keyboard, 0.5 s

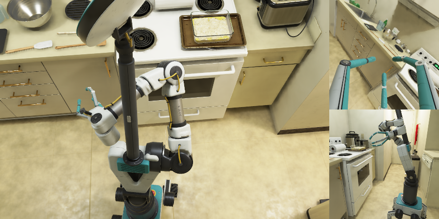R -367 1200 713, -47 36 80, 84 -9 53, 59, tips 0 -36 200, 31 18 199, -31 18 199. Base. Camera 2298, -1 88 47, 100 1 0

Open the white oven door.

> d66 r24 w93 k23 e8 j13
